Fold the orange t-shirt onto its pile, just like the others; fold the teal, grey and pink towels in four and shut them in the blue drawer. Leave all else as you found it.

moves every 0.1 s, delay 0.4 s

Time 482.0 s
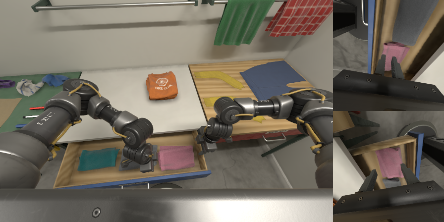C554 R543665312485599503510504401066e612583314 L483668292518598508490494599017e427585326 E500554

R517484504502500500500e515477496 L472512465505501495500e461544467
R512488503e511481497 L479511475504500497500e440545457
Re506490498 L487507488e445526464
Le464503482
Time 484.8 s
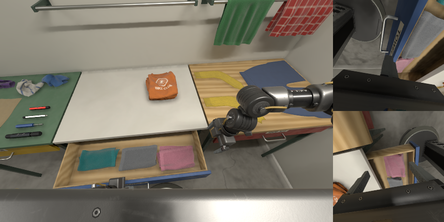C554 R556651315484598508510510401110e625567310 L459681266533591524490479597000e365615244 E500554

hold
hold
L500500506502500501500
L499500512504500501500
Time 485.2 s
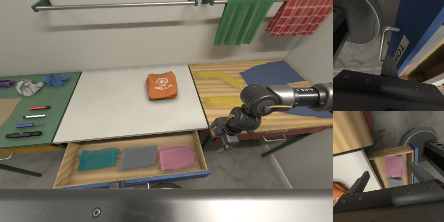C554 R558649315484598508510510401110e627565309 L457692266534589529490473596000e367617234 E500554

L499501517504500501500
L498501519504500501500
L497501524506499502500
L496501533508498502500
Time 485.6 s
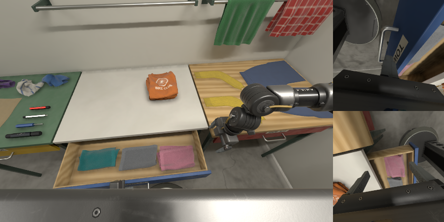C554 R558649315484598508510510401110e627565309 L457692268534589531490471595000e367617234 E500554

L496502537509498503500
L495502539509498503500
L495503540509498503500
L496503541509499503500
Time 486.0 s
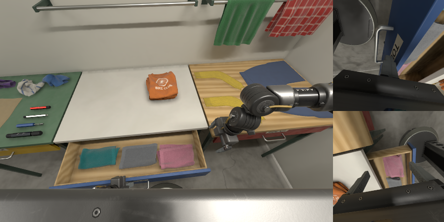C554 R558649316484598508510510401110e627565310 L456692273533588534491467594000e368618236 E500554

L496504541509499503500
L496504542509498503500e509508515
L496504540508498503500e509507515
L496505539508499503500e509507513
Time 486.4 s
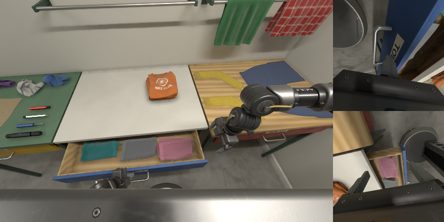C554 R558649315484598508510510401110e627565309 L455692284529585544491457590000e371621237 E500554

L496505538507499503500
L496505538507498503500
L496505538506498503500
L496506539507498503500
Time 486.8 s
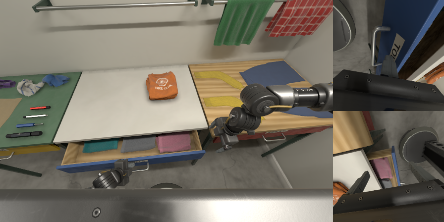C554 R558649315484598508510510401110e627565309 L454693297525581553491447585000e373623241 E500554

L496506538506498503500
L496506536506498503500
L496505534506498503500
L497505532506498503500
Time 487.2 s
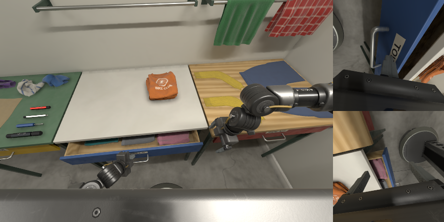C554 R558649316484598508510510401110e627565310 L452693309521577561492439579000e377626245 E500554

L497505529506497503500
L497504526506498503500
L497504522504499502500
L497503518
